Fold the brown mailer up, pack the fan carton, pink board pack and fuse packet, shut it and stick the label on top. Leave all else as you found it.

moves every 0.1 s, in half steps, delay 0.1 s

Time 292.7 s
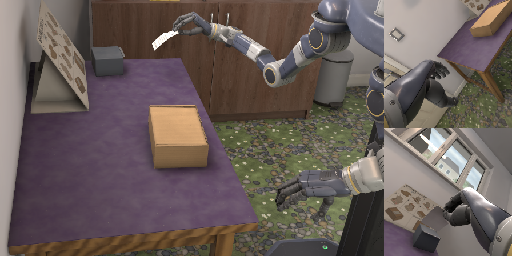C530 R502669724408534479467406492000t516542623i521552625m505552625r488545620l473550610e598686677 L577678477475597507592526472067t515494624i521412625m504413626r488412622l473410609e654694488

R504494387501502490500 L430500581495526495500t500487500i500512500m500512500r500512500l500512500e446488466
R503492389503500490500 L432498581495524495500t500488500i500512500m500512499r500512500l500511500e449480459
R507492390503500490500 L434498582495524495500t500490500i500512500m500512499r500512500l500512500e441474457
R507492392501500490500 L432496581495526495500t500491500i500507500m500505500r500506500l500505500
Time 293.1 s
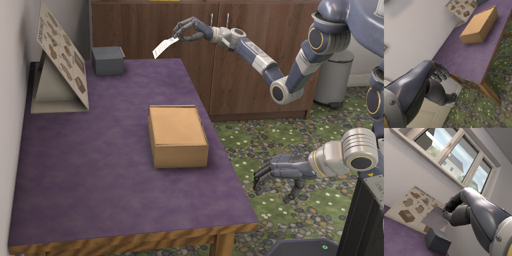C530 R503669703411541481460409491000t516542623i521552625m505552625r488545620l473550610e605698664 L563678493481598507587521455042t515482624i521424625m504425625r488424622l473422609e643692481

R507494392501500492500 L432496581497526495500t500498500i500505500m500504500r500506500l500504500
R505494392501500492500 L432498581497524495500t500497500i500503500m500503500l500502500
R505494392501500490500 L432498581494524497500m500501500
R505494392503500490500 L432498581494524497500t501488497i500507498m500503499
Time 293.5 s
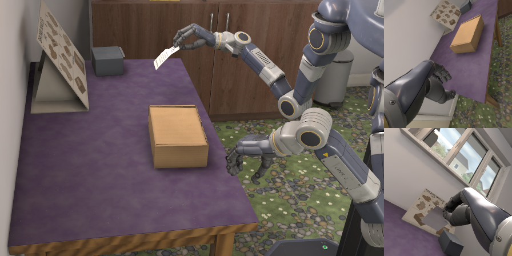C530 R504668679414548482453412490000t516542623i521552625m505552625r488545620l473550610e611704651 L548677510487599507578515439028t515475624i521432625m504432625r488433622l473430609e626684473

R507494394503500490500 L432498581497524495500t500497500i500502500m500501500e406454497
R505494394501500490500 L432498581497526495500t500492498i500504499m500503499
R505494392501500490500 L432496581494526497500t499505501i500497501m500500501
R505494392501500490500 L432496583494524497500
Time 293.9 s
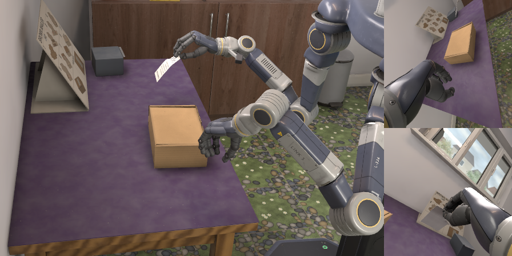C530 R505667655418555483446416489000t516542623i521552625m505552625r488545620l473550610e615706641 L533677528492600505565509424018t516468623i521437625m504434625r488434622l473431609e605675472

R505494394501500490500 L432498581497524495500
R505494394503500490500 L432498581497524495500
R507494394503500490500 L432496581495524495500
R507494394501500490500 L432496581494524497500e422444568
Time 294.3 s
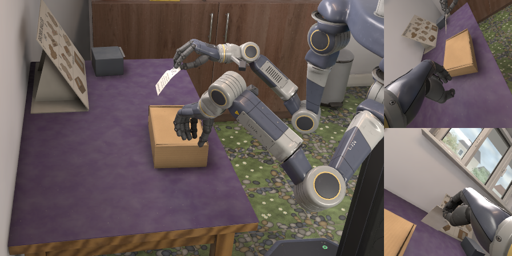C530 R506666632422561484440421488000t516542623i521552625m505552625r488545620l473550610e618707636 L518677546497600502550503413023t515473624i521434625m504434626r488434622l473431609e584665482

R505496394501500490500 L432496581496526497500
R505496396501500490500m500489494 L435498576496524497500
R505504410501502492500 L461498547498514498500
R504516430501502494500 L488498514
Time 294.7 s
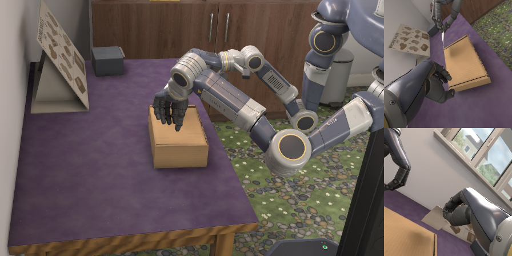C530 R507666608427567485434426487000t516542623i521552625m505552625r488545620l473550610e613706637 L504677563501600498533498405023t515473624i521434625m504434626r488434622l473431609e568653499

R506532454
R509544479 L502498500
R513546496 L498502530
R518544503 L493506562
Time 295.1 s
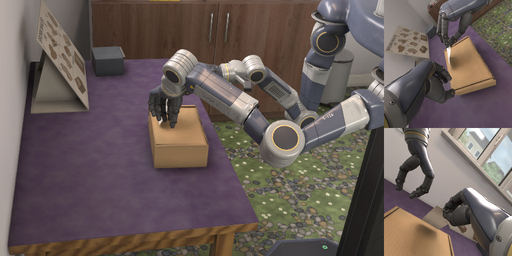C530 R508672597429569486432428487000t516542623i521552625m504552625r488545620l473550610e615707635 L502676565501600498531498405023t515473624i521434625m504434626r488434622l473431609e567652502

R522538505 L491508576
R525532506 L491508576
R525530506 L492506574e484482556
R524530503 L492508572e486480555
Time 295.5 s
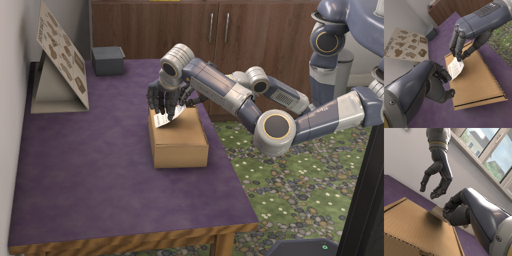C530 R512681598429569486432428487000t516542623i521552625m504552625r488545620l473550610e628707631 L500678580501600498531498405023t515473624i521434625m504434626r488434622l473431609e564650512

R514518502 L493514564
R506504501 L495522552
R502500498502500498500 L497530538
R502500498 L501538524
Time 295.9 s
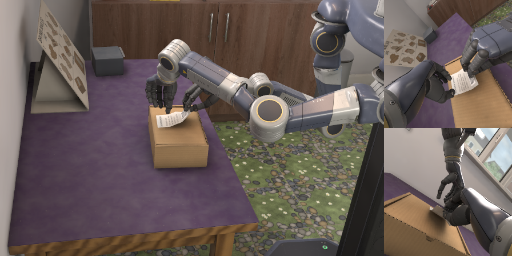C530 R515685599429569486432428487000t516542623i521552625m504552625r488545620l473550610e635706628 L498682594501600498531498405023t515473624i521434625m504434626r488434622l473431609e562647523

R502498498500500500500 L503534510
L504528503
L502524498
L502522498
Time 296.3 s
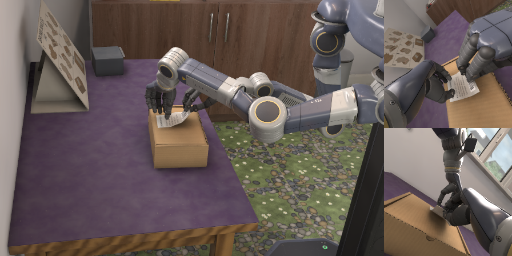C530 R515685599429570486432428487000t516542623i521552625m504552625r488545620l473550610e634706628 L498689598501600498531498405023t515473624i521434625m504434626r488434622l473431609e562651526

L502522498
Rt505522490i498485493 L502520498
L502514498
L503512496498500500500m499498500
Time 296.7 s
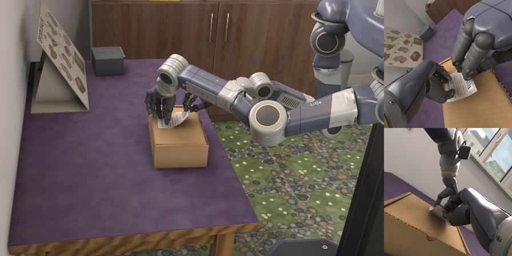C530 R515685599429570486432428487000t516542623i520552625m504552625r488545620l473550610e634706628 L497693598500600499531499405023t515473624i521435625m504435625r488434622l473431609e563653526

Ri502484493 Li501498500
hold
Rt504517493i502487494m500492496 Lt500500501m500498501
Rt500506498i499496498m500497499
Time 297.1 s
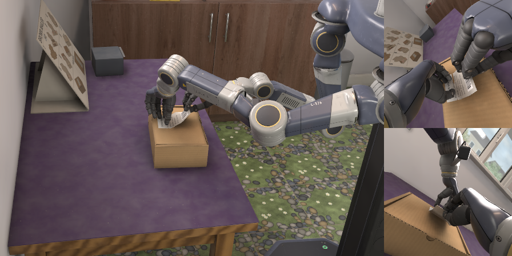C530 R515685599429569486432428487000t516542623i520552625m504551624r488545620l473550610e634706628 L497693598500600499531499405023t515473624i521434625m504434624r488434622l473431609e563653526

Rt499500500i497501500m500501500r500501500l500501500 Lt500495499i500501500m500500501
Rt499498500i497502500m500503500r500503500l500503500 Lt501491498i499504500m500502500
Rt499497500i498503500m500504500r500504500l500504500 Lt500492498
Rt500496500i499504500m500504500r500505500l500505500 Lt500498499i500502500
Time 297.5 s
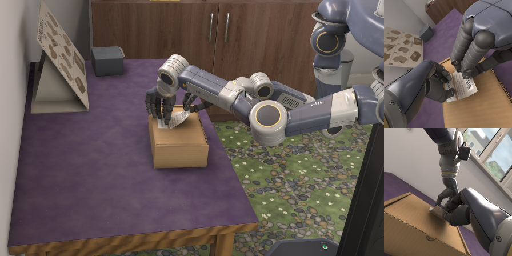C530 R515685599429569486432428487000t516540624i518553625m504553625r488546620l473551609e634706628 L497693598500600499531499405018t515469624i521435625m504435624r488434622l473431609e563653526

Rt499491500i501508500m500509500r500512501l500514500 Lt499507502i500497501m500498501
Rt499490500i502507500r500510501l500511500 Lm500497501
Rt499490500r499509501l500508500 Lt500506501i500496501m500496501
Rt499493501i502503501m500502501r499506501 Lt500507501
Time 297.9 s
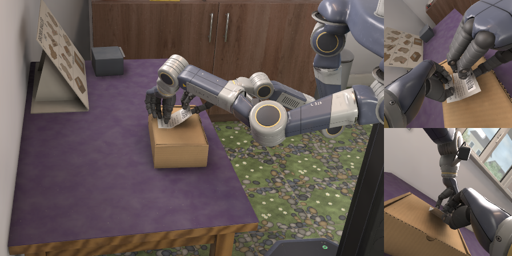C530 R515685599429569486432428487014t516532624i518560625m504561625r488557621l473564610e634706628 L497693598500600499531499405017t515467624i521436625m504435625r488434622l473431609e563653526

Ri502501501 Lt500508501
Li501496500
Rt499500500i501500500r500501500 Lt499505501i501496501
Rt499502500 Lm500497502
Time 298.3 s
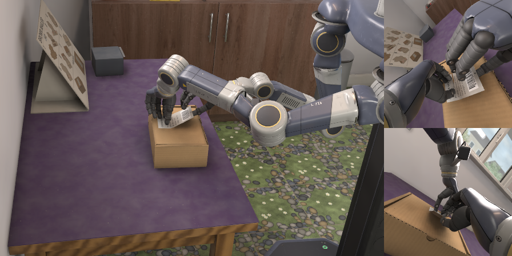C530 R515685598429569486432428487023t515525625i521563626m504563626r487563622l473566610e634706628 L498693598500600499531499405023t515472624i521435625m504434625r488434622l473431609e563653526

hold
Rt498503500
R502500500t498497500i500505500m500505500r500505500l500505500
R512502502t498492499i500508500m500508500r500508500l500508500e516496488 Lt499502500i500497500
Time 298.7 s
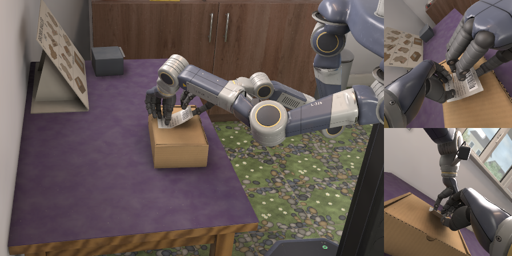C530 R515685598429569486432428487021t515527625i521563626m504563626r487564622l473566610e634706628 L497693598500600499531499405025t515474625i521434625m504434625r488434622l473431609e563653526

R523502505t499491499e531492482
R533496507e541488482 Lt499500500
R541494510t501498500 Lt500499500i499498501m500496502
R540492520t501502501
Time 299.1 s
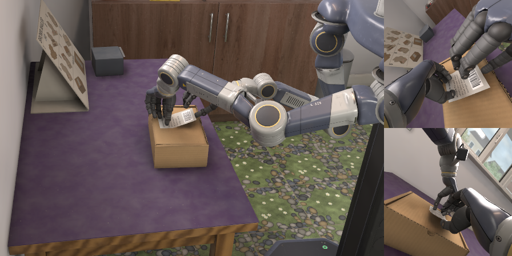C530 R519685600429569486432428487037t514519624i521571626m504571626r487571622l473574610e640705625 L497693598500600499531499405027t515475625i521433625m504434625r488434622l473431609e563653526

R537486536t501503501 Lt500498500
R531480555
R523476568500500498500
R511474578501502492500 Li500500501
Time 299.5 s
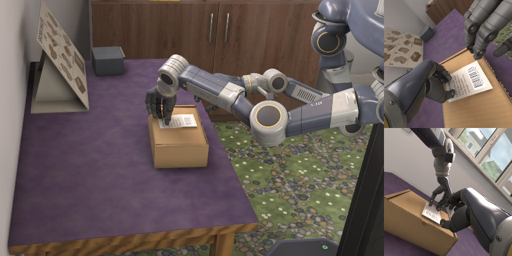C530 R527682607429569486432428487035t515522625i521571626m504571626r487572622l473574610e649701624 L498693598500600499531499405025t515473625i521432626m504434625r488434622l473431609e563653526

R502474587502506486500 Li500500501
R493476592503506482500 Li499500500
R490478587503506482500 Li500499500
R494486556504504488500 Li500500499
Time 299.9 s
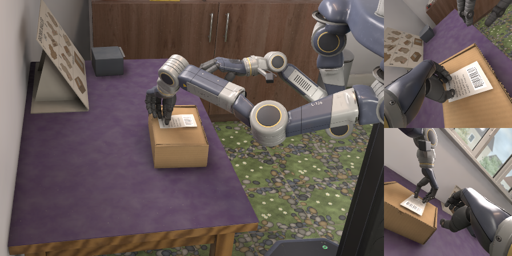C530 R528677626435575489426434488034t515522625i521571626m504571626r487572622l473574610e638705625 L498693598500600499531499405024t515473625i521433626m504434626r488434622l473431609e563653526

hold
R502500500
Lm500496502
hold
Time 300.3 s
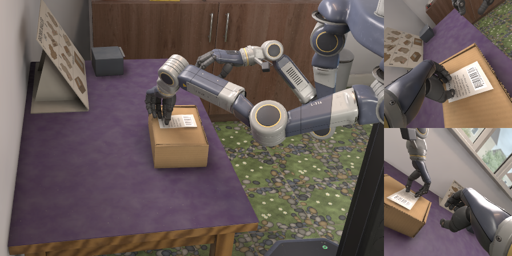C530 R527675633439579491422438488034t515522625i521571626m504571626r487572622l473574610e630707627 L497693598500600499531499405024t515473625i521433625m504434625r488434622l473431609e563653526

Lm500496502
hold
R498502498
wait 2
Li500500501
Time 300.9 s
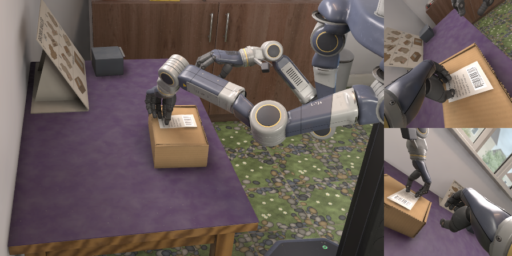C530 R527676633439579491422438488034t515522625i521571626m504571626r487572622l473574610e630707627 L497693598500600499531499405024t515473625i521433625m504434625r488434622l473431609e563653526

Lt501500500m499495502
L503502496
L503486496
L523478495t499500500i500501500
L562484493t499500500m500501500e507520449
L568502491m501504499
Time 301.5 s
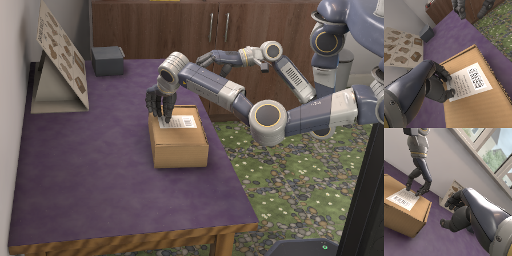C530 R527676633439579491422438488034t515522625i521571626m504571626r487572622l473574610e630707627 L499691597501600498531498405026t515473625i521433626m503429627r488434622l473431609e563653525

L539514493
L510522499m500502499
L500522502i500500499m500501499
L500506500
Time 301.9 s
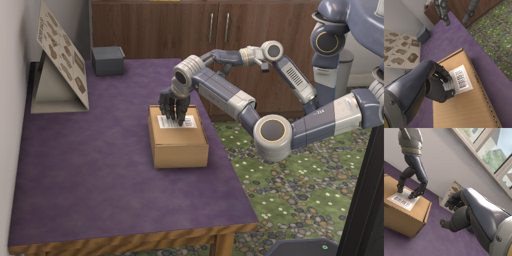C530 R527676633439579491422438488034t515522625i521571626m504571626r487572622l473574610e630707627 L508693596500600498531498405024t515473625i521434626m504433626r488434622l473431609e565658517

L503484496
L516474498
L542482506
L548502505
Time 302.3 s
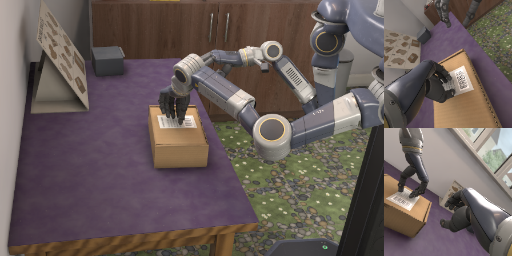C530 R527676633439579491422438488034t515522625i521571626m504571626r487572622l473574610e630707627 L509691597501600498531498405024t515473625i521434625m504434625r488434622l473431609e565657517

L528514502
R502498500 L506520499
L500522500
L502506500
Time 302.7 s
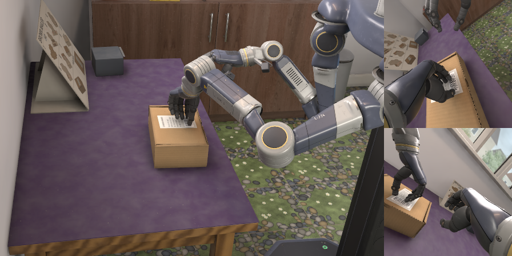C530 R527676633439579491422438488034t515522625i521571626m504571626r487572622l473574610e630707627 L515693597500600498531498405024t515473625i521434625m504434625r488434622l473431609e567661515

L502482498
L514472500i500499501e495484493
L536480505
L538502503
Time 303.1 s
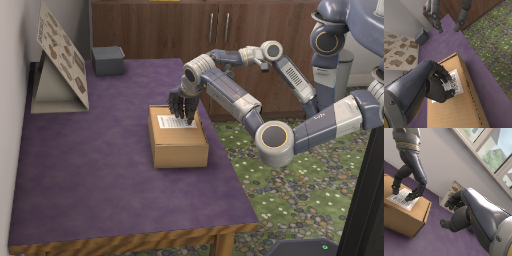C530 R527676633439579491422438488034t515522625i521571626m504571626r487572622l473574610e630707627 L516691598501600498531498405024t515473625i521434625m504434625r488434622l473431609e566660514

L522516501
L506520501
L500522500
L500506500
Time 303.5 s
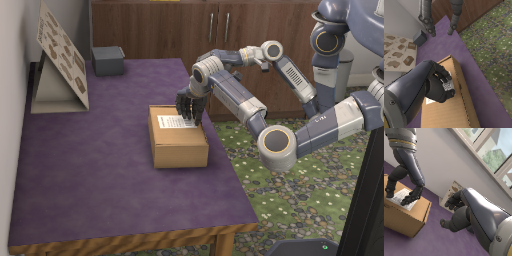C530 R527676633439579491422438488034t515522625i521571626m504571626r487572622l473574610e630706627 L520693598501600498531498405024t515473625i521433626m504434625r488434622l473431609e568662512

L503482496
L499472506
L493480523
L494500529
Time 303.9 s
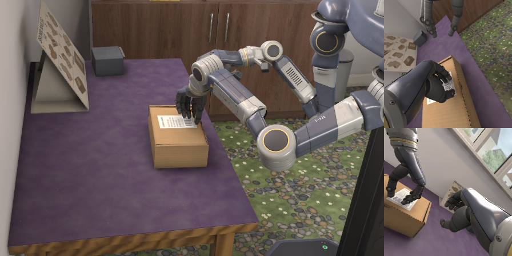C530 R527676633439579491422438488034t515522625i521571626m504571626r487572622l473574610e630706627 L520691599501600498531498405024t515473625i521433626m504434625r488434622l473431609e567661513

L498516516
L502522502
L503522496
L502504498
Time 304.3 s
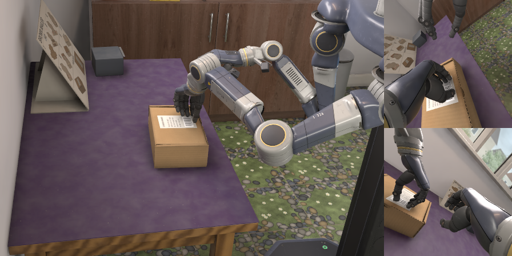C530 R527676633439579491422438488034t515522625i521571626m504571626r487572622l473574610e630706627 L519693603501600498531498405024t515473625i521433626m504434625r488434622l473431609e567661517

L502482498e494486497
L484474496
L453482491
L450500493
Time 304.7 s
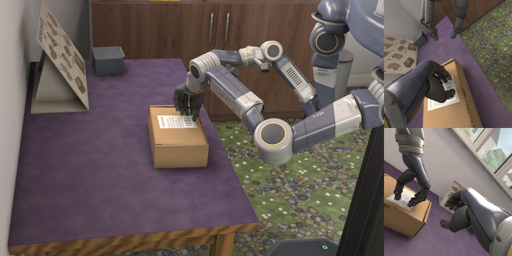C530 R527676633439579491422438488034t515522625i521571626m504571626r487572622l473574610e630707627 L517691602500600498531498405024t515473625i521433626m504434625r488434622l473431609e566659517

L476514497
L496520497
L502520498
L502504498
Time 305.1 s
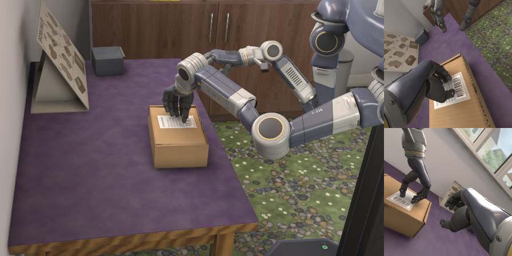C530 R527676633439579491422438488034t515522625i521571626m504571626r487572622l473574610e630707627 L511693601501600498531498405024t515473625i521433626m504434625r488434622l473431609e565658520

L503484496
L486474496
L456482494
L452502493
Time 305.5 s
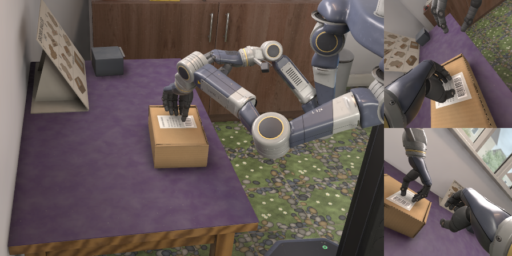C530 R527676633439579491422438488034t515522625i521571626m504571626r487572622l473574610e630707627 L509691601501600498531498405024t515473625i521433626m504434625r488434622l473431609e564657521

L475514494
L494520497
L502520498
L504516499
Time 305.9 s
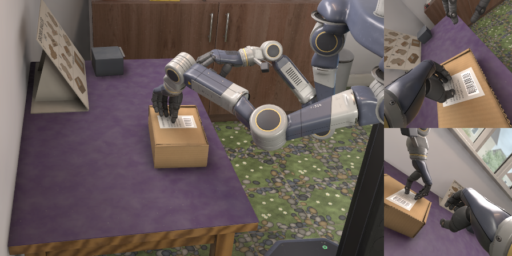C530 R527676633439579491422438488034t515522625i521571626m504571626r487572622l473574610e630707627 L502693600501600498531498405024t515473625i521434626m504434625r488434622l473431609e564655525

L505516497
hold
hold
Li501499500
L505498495t501509500i501490500m500490501r500492500l500493500e497490495
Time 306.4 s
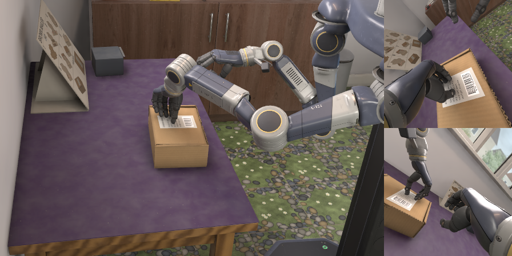C530 R527676633439579491422438488034t515522625i521571626m504571626r487572622l473574610e630707627 L502693601500600499531499405023t515473625i521434625m504434625r488434622l473431609e564656525

L506464489t501510500i501488500m500488501
L511438477500498500500t500508500i500491500m500489501
L520436456502496502500t500502500i500499500m500498500
L530456432502492502500t500499500m500502500
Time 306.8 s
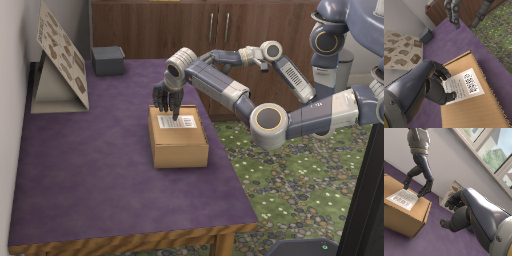C530 R527676633439579491422438488034t515522625i521571626m504571626r487572622l473574610e630707627 L503687598500600498531498405043t515482625i522424625m504423626r488426622l473424609e563653522

L535474410504490501500m500503499
L538482400506490501500e534526406
L539484398504490501500
L540484401504490501500
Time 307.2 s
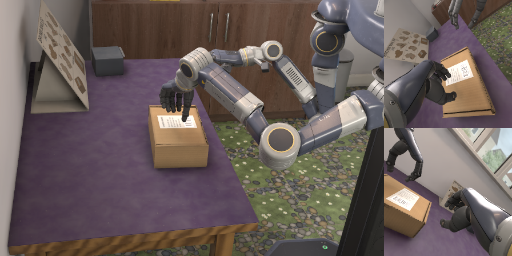C530 R527676633439579491422438488034t515522625i521571626m504571626r487572622l473574610e630706627 L510680581498600501538502407040t515481625i522425625m504425625r488426622l473424609e568657503

L540484401504490501500
L540482401504490501500e554522429
L538482400504490501500e556518433
L539484398504490501500e561520442
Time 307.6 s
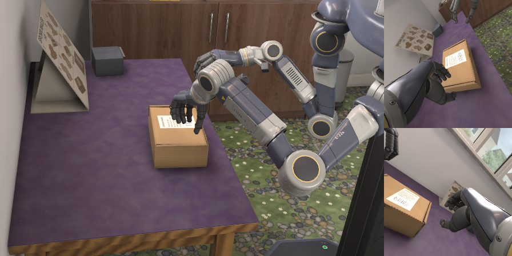C530 R527676633439579491422438488034t515522625i521571626m504571626r487572622l473574610e630707627 L518676559497600504545506411040t515481625i522425625m504425625r488426622l473424609e579663487

L541484399504490501500e564520448
L540484401504490501500e563518454
L540484401504490501500e562518460
L538484400504490503500e561514466
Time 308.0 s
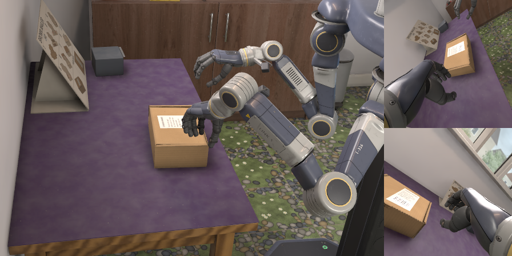C530 R527676633439579491422438488034t515522625i521571626m504571626r487572622l473574610e630707627 L526673537495600508552509415040t515481625i522425625m504425625r488426622l473424609e593668475

L538484402504490503500e561512470
L538484402504490501500e558508474
L540482401504490501500e556506478
L531486424502492500500e541504484
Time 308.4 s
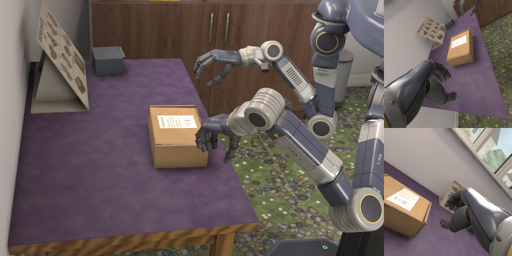C530 R527676633439579491422438488034t515522625i521571626m504571626r487572622l473574610e630707627 L534670515492599510558513420040t515481625i522425625m504425625r488426622l473424609e607671468

L515494466500496500500
hold
hold
hold
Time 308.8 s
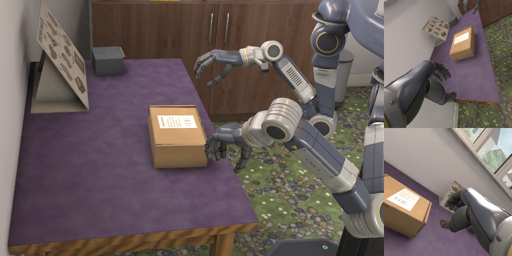C530 R527676632439579491422438488034t515522625i521571626m504571626r487572622l473574610e629707627 L538668505491599511561514422040t515481625i522425625m504425625r488426622l473424609e613671466

hold
hold
hold
hold
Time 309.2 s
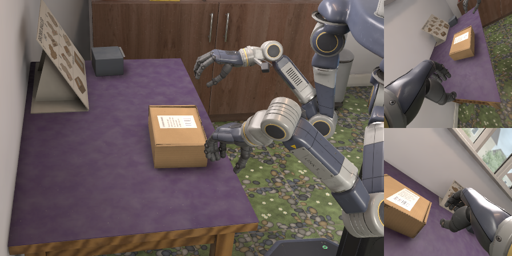C530 R527676633439579491422438488034t515522625i521571626m504571626r487572622l473574610e629707627 L538668505491599511561514422040t515481625i522425625m504425625r488426622l473424609e612671466

hold
hold
hold
hold
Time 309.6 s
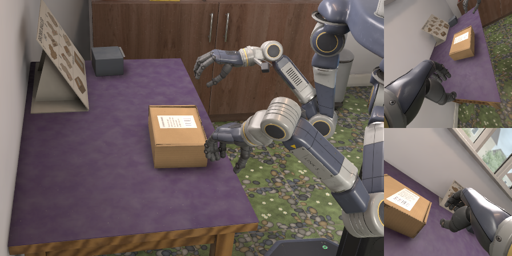C530 R527676633439579491422438488034t515522625i521571626m504571626r487572622l473574610e629707627 L538668505491599511561514422040t515481625i522425625m504425625r488426622l473424609e612671466

done
